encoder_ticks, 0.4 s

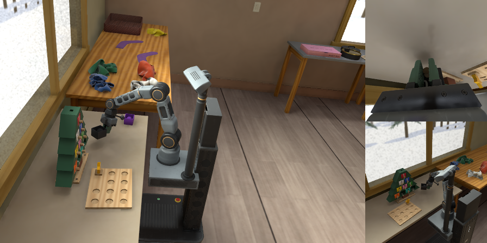R joints 18 12 112 20 51 -79, 477 -83 89, 19 21 -96, -76 65 0, 15. Torso joints 393. Base. Camera 221 1678 1261, -11 -85 -51, -99 5 13
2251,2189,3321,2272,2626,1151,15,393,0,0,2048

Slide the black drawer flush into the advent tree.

2134,2111,3423,2248,2516,1459,0,393,0,0,2048
